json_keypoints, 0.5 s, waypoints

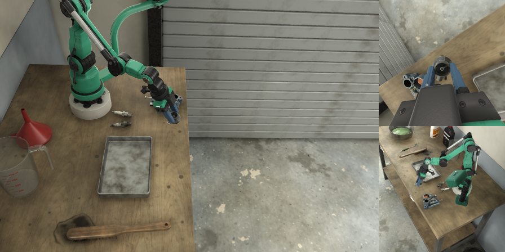R 303 117 92, 25 29 -92, 40 -90 -17, 30. Camera 821 -432 852, -43 53 -73, 73 68 6
{"arm": {"points": [272.3, 82.6, 202.9, 292.5, 139.6, 96.3, 312.7, 94.9, 87.9]}}

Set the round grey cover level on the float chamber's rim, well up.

{"arm": {"points": [204.0, 148.8, 218.4, 217.2, 189.5, 104.2, 243.8, 154.5, 103.2]}}
